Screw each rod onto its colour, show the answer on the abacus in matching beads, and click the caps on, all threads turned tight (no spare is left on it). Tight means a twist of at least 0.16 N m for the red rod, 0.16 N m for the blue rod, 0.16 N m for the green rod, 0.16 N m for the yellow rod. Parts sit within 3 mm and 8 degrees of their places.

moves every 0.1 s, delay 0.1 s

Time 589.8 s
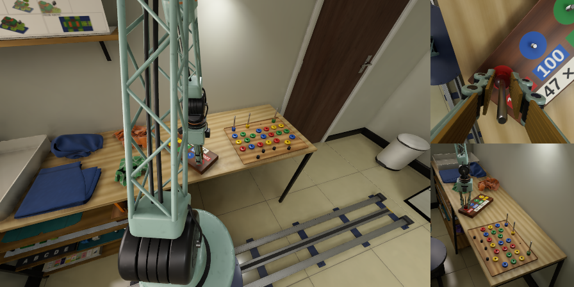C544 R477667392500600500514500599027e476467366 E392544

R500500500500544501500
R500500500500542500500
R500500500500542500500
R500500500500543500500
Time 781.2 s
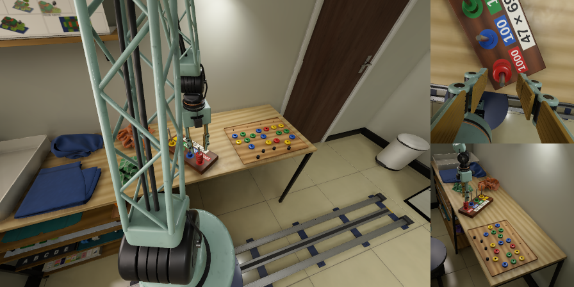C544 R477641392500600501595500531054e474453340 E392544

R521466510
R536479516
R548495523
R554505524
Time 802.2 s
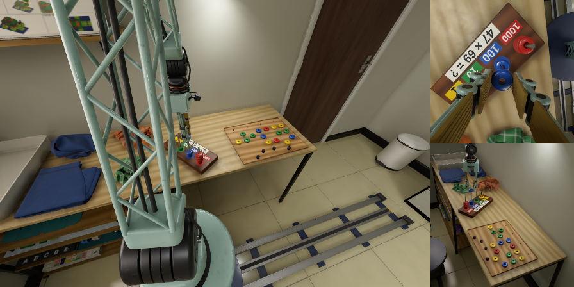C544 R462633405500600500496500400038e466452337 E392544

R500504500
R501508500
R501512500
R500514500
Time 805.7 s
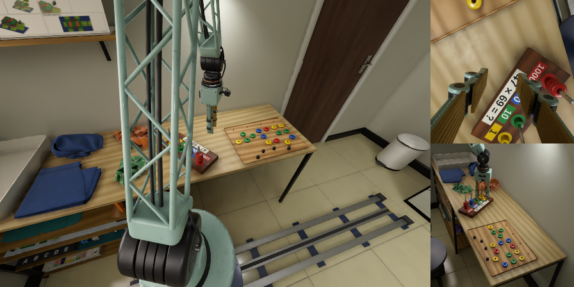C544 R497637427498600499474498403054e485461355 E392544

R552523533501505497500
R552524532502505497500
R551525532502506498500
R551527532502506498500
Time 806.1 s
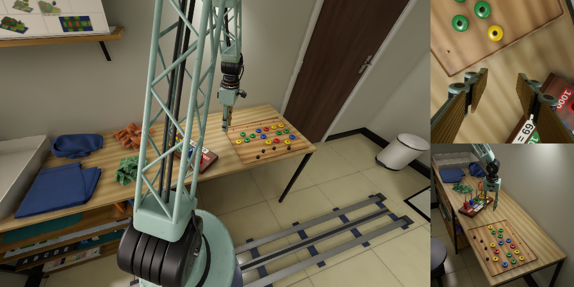C544 R518646440498600498467498406054e498472368 E392544

R548530531502506498500
R544530528502505497500
R536528522502505497500
R526525517502505498500
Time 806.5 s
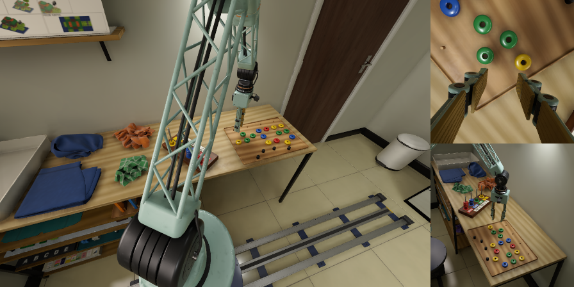C544 R538657453498600498459498409054e511485381 E392544

R516519510
R509514506502502498500
R504506502
hold
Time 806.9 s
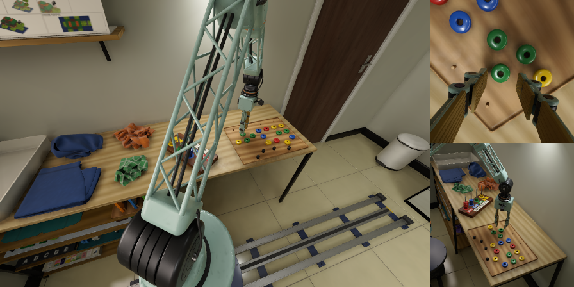C544 R546666458499600499454499411054e517493386 E392544

hold
hold
R500506500
R500511500
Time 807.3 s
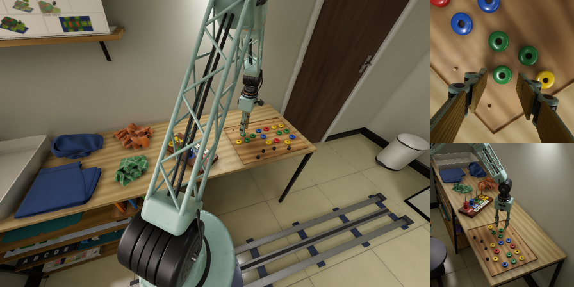C544 R547666458500600500454500411054e517493386 E392544

R500517500
R499519500
R500516500
R500509500
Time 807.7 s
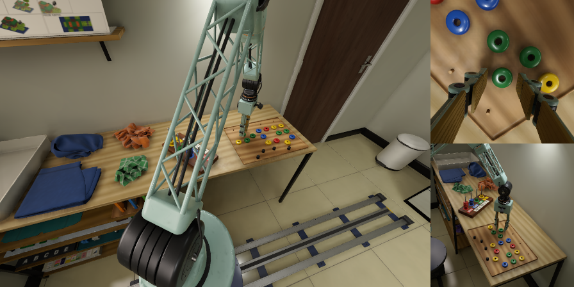C544 R547672458500600500454500411054e518496389 E392544

R500503500
hold
hold
R500500500500500500460
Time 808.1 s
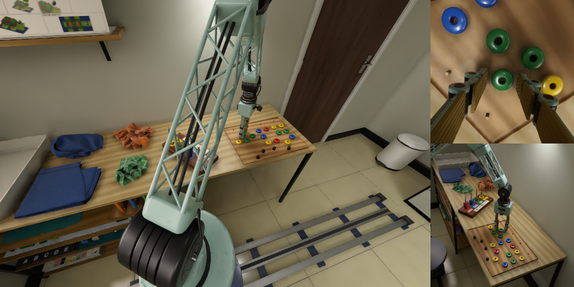C544 R547675458500600500454500411054e519498390 E392544

R500500500500500500460
R500500500500500500460
R500500500500500500460
R500500500500500500460
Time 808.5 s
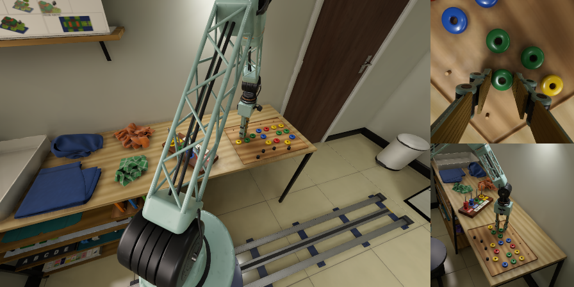C544 R547675458500600500454500411039e519498390 E392544

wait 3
R500494500
R499487500
R495476498
R487470495
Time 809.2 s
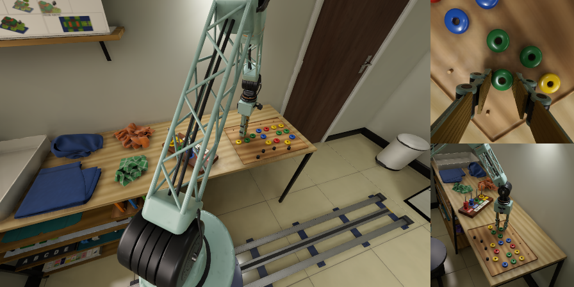C544 R546671458500600501454501411039e518496389 E392544

R473465489499500500500
R460466484
R452468480
R449470479
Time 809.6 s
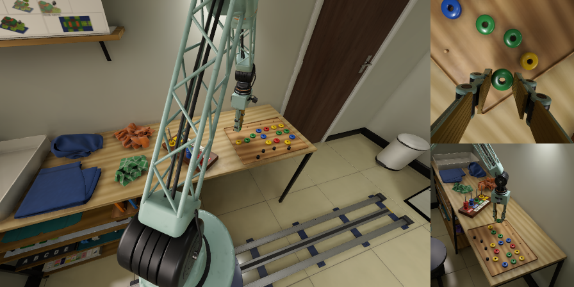C544 R534657453501600501454502411039e509485381 E392544

R447473478
R446475478
R445477478
R445477477
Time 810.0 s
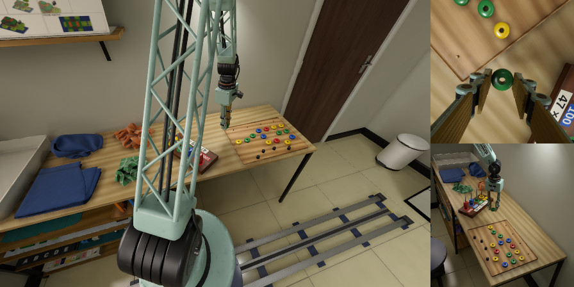C544 R512646444502600501454502411039e495472370 E392544

R445479477
R444480477
R443482478
R443484477
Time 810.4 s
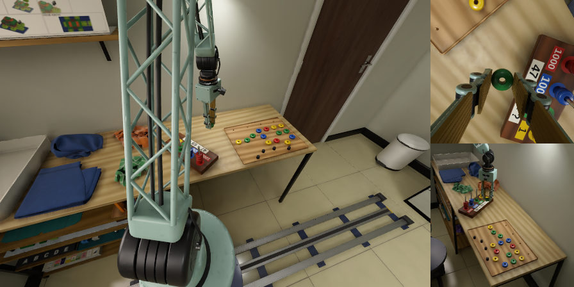C544 R489637434502600501454502411039e481463359 E392544

R443486476
R443488477
R444491477
R447495479
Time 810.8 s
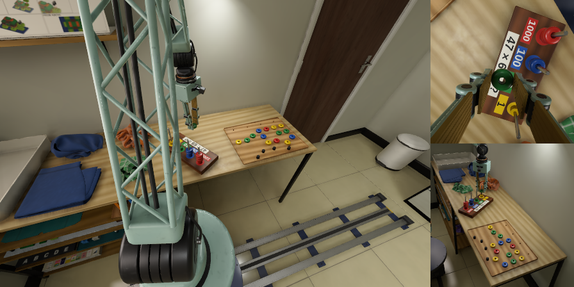C544 R465631425502600501454502411039e469457348 E392544

R456502482
R466506487
R478509492
R488509496
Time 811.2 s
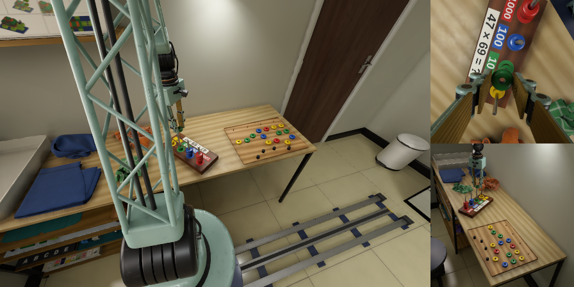C544 R448632418502600501454501411039e460455344 E392544

R496506499
R499502500
hold
hold
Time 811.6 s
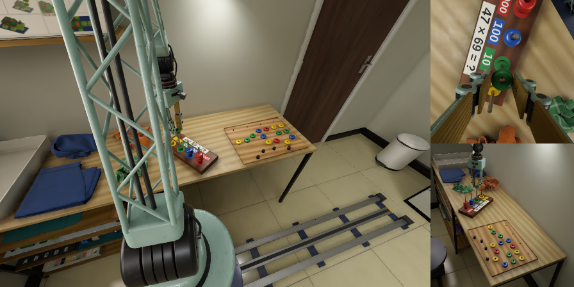C544 R446634417500600500454500411039e459456346 E392544

R500504500
R500509500
R500514500
R500518500
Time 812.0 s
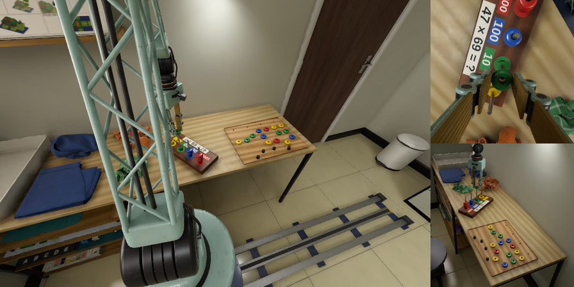C544 R446636417500600500454500411039e458457347 E392544

R500527500
R500534500
R500538500
R500535500
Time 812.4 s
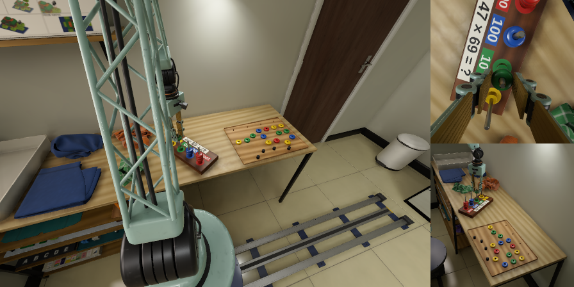C544 R446648417500600499454499411039e457462356 E392544

R500530500
R500524500
R500516500
R500509500501500500511
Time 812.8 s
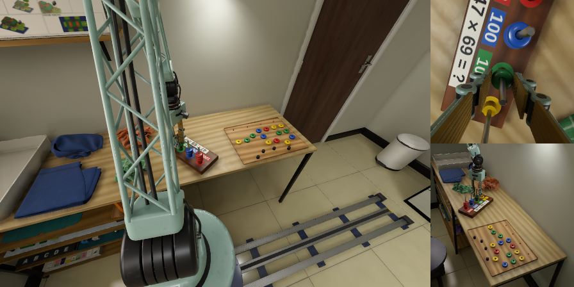C544 R446660417500600499454500411039e455469367 E392544

R500503499
hold
hold
R500500500
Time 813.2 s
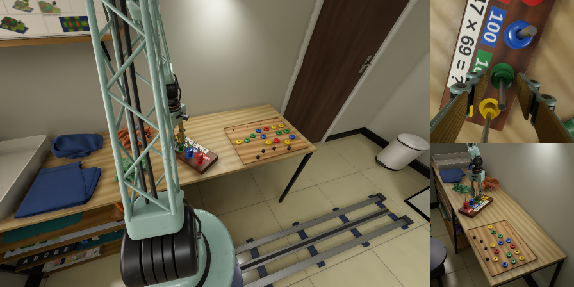C544 R446662417500600500454500411050e454470368 E392544

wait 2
R500494500
R500485500500500500504
R500471500500499500500
R500459501500497500500
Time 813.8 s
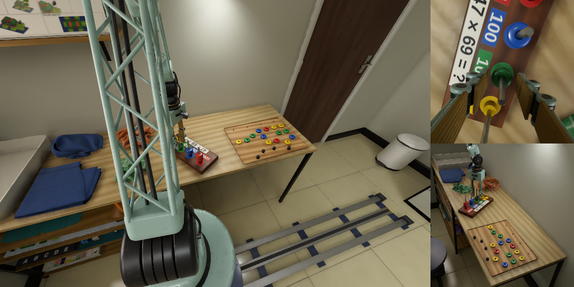C544 R446658417500600500454500411050e455468366 E392544

R500451500499496500500
R501450500499495500500
R504458501499494500500
R510468502499494500500
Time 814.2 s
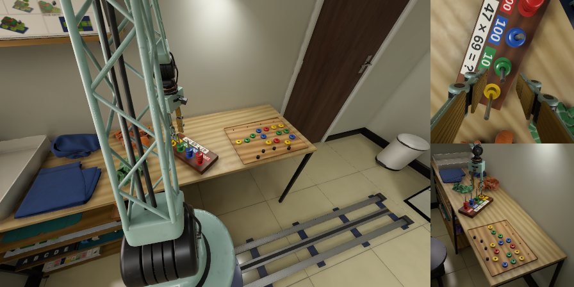C544 R446638417500600501460501408054e458459350 E392544

R526482507499494500500
R542492510499493500500
R554501514500494500500
R560507515500494499500
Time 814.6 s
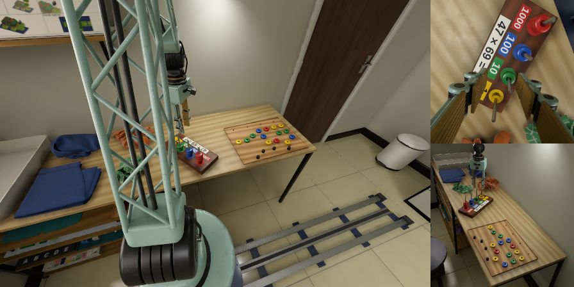C544 R459631420499600500469500405054e464455345 E392544

R563511515500494498500
R562514515500494498500
R561516515500494498500
R561518515501494498500
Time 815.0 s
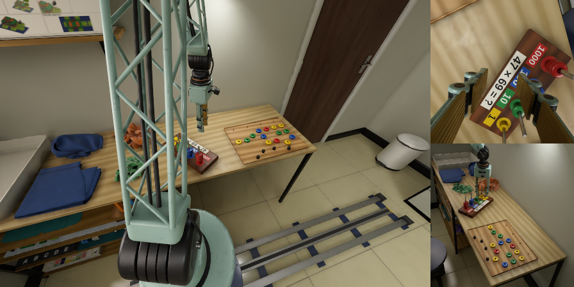C544 R485635427498600499477499403054e477459352 E392544

R561520515501494497500
R561520514501494497500
R560521515501494497500
R559523514501494497500
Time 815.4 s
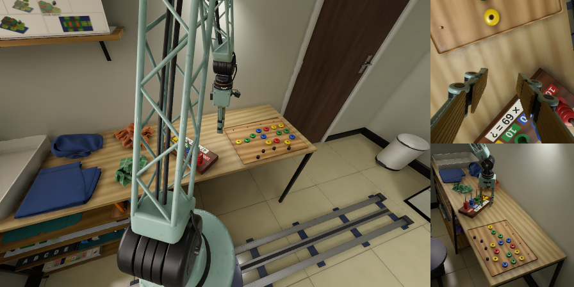C544 R510643433498600499486499401054e491465361 E392544

R559525514501493497500
R558526514501493498500
R556527514501494498500
R551528512501494497500
